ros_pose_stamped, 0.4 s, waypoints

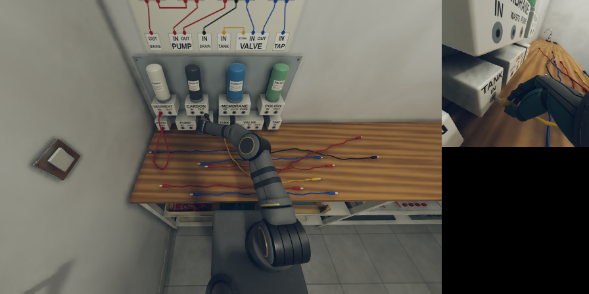R 640 138 884, 53 0 -85, 0 -100 0, 9, tips 14 29 104, 20 50 106, 5 51 105. Base. Head 0 52. Camera 15 159 1536, 61 0 -79, 0 -100 0
pose: {position: {x: 0.6403, y: 0.1382, z: 0.8842}, orientation: {x: -0.961, y: -0.002, z: -0.277, w: 0.001}}
gripper: {position: 0.0088}
thumb: {thumb_x: 0.0143, thumb_y: 0.0290, thumb_z: 0.1039}
index: {index_x: 0.0202, index_y: 0.0496, index_z: 0.1057}
middle: {middle_x: 0.0051, middle_y: 0.0513, middle_z: 0.1050}
base: {forward: 0.0000, left: 0.0000, turn_left: 0.000}
head: {pan: -0.001, tilt: 0.909}

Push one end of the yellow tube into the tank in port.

pose: {position: {x: 0.6483, y: 0.1383, z: 0.8850}, orientation: {x: -0.960, y: 0.000, z: -0.280, w: 0.000}}
gripper: {position: 0.0000}
thumb: {thumb_x: 0.0154, thumb_y: 0.0417, thumb_z: 0.0997}
index: {index_x: 0.0188, index_y: 0.0426, index_z: 0.1034}
middle: {middle_x: 0.0049, middle_y: 0.0452, middle_z: 0.1022}
base: {forward: 0.0000, left: -0.0001, turn_left: 0.000}
